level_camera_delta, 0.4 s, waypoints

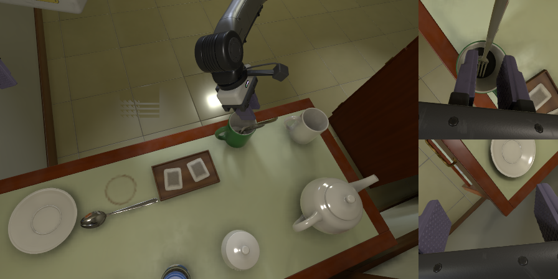R -381 390 254, 35 81 -47, -17 -44 -88, 94. L 148 475 304, 55 81 -23, -39 0 -92, 24. Base. Camera 635, 9 90 42, 99 -10 0

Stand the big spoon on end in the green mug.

R500500500 L461480484475498515512 B500500500
